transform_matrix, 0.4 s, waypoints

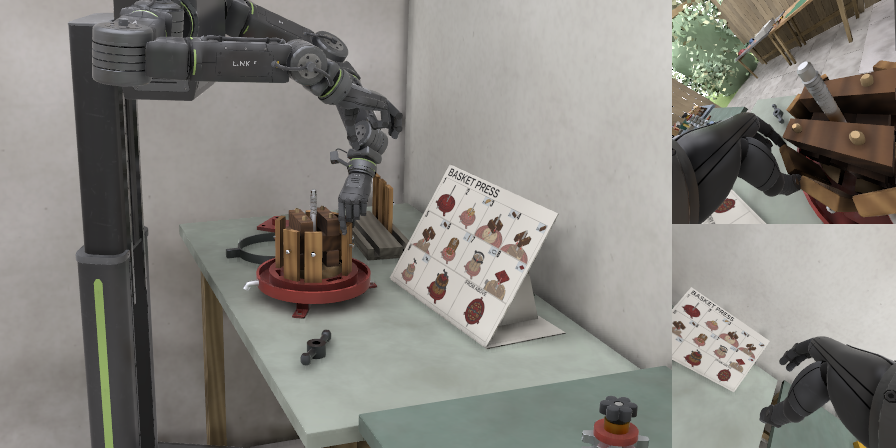R 492 -330 450, 20 19 -96, 89 38 26, 59, tips 12 4 105, 20 75 105, 6 75 106, -9 34 55, -18 33 50. L 414 27 167, -1 -1 -100, 21 98 -1, 25, tips 12 -14 104, 12 -65 105, 6 -38 52, -9 -35 47, -18 -35 43. Base. Camera 605 -2062 847, -10 95 -31, 99 11 1
right matrix: -0.417 0.886 0.200 0.492 0.904 0.383 0.188 -0.330 0.090 0.259 -0.962 0.450; gripper: 0.059; thumb: 0.012 0.004 0.105; index: 0.020 0.075 0.105; middle: 0.006 0.075 0.106; ring: -0.009 0.034 0.055; little: -0.018 0.033 0.050
left matrix: -0.977 0.211 -0.011 0.414 0.212 0.977 -0.013 0.027 0.008 -0.015 -1.000 0.167; gripper: 0.025; thumb: 0.012 -0.014 0.104; index: 0.012 -0.065 0.105; middle: 0.006 -0.038 0.052; ring: -0.009 -0.035 0.047; little: -0.018 -0.035 0.043
base: 0.000 0.000 0.000

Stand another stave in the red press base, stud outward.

right matrix: -0.417 0.887 0.199 0.492 0.904 0.384 0.186 -0.330 0.089 0.258 -0.962 0.450; little: -0.018 0.033 0.049
left matrix: -0.977 0.211 -0.011 0.414 0.211 0.977 -0.013 0.027 0.008 -0.015 -1.000 0.173; gripper: 0.028; thumb: 0.012 -0.012 0.104; index: 0.012 -0.066 0.105; ring: -0.009 -0.036 0.047; little: -0.018 -0.034 0.043
